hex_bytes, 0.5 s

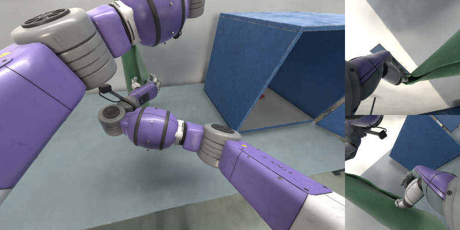R -115 223 433, -27 0 96, 96 0 27, 46, tips 15 16 124, 21 77 125, 4 77 125, -13 79 122. L -151 -15 498, -100 -3 -3, 2 15 -99, 0, tips 18 -38 125, 21 -52 126, 4 -46 126, -13 -47 122. Base. Head 0 45. Camera 1305, 0 71 71, 100 0 0

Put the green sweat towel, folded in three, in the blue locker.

7FD8188D27E58007FF82E800800800800800800800800800800800800800800800800800800FFF800800800800800800800800800800800800800800800800800
